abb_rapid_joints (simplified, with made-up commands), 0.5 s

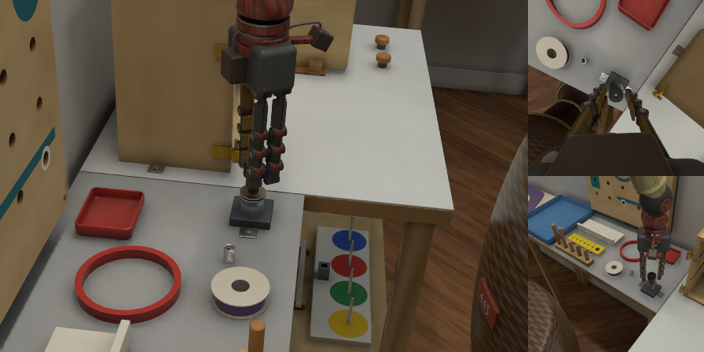R joints 28 16 41 99 0 24 -52, 456 -228 90, 0 0 -100, 40 -92 0, 38. Torso joints 255. Camera 525 631 629, -8 -83 -55, -100 6 6
MoveAbsJ [28.3,15.8,40.9,98.9,-0.2,24.1,-51.5], v10, fine, tool0;
g_MoveTo 37.5;
Set_torso [254.9];

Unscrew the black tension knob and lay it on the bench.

MoveAbsJ [28.3,15.8,41.1,99.0,0.1,23.8,12.3], v10, fine, tool0;
